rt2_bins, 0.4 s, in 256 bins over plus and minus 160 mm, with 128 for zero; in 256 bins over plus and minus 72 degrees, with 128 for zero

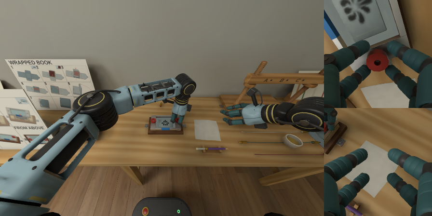R 442 -288 980, 62 35 -71, 50 -87 1, 24, tips 19 -20 131, 19 20 131, -19 20 131, -19 -20 131. L 489 -86 878, 1 1 -100, 92 -39 0, 20, tips 18 19 131, 19 -18 131, -19 -18 131, -19 18 131. Base. Head 0 46. Camera 134 -2 1336, 69 0 -72, 0 -100 0

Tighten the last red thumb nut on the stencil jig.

0 128 128 128 128 128 128 201 128 128 128 128 128 128 128 128 128 128 128 128 128 128 128 127 128 210 218 128 126 128 128 129 128 128 129 128 128 126 128 128 128 128 128 128
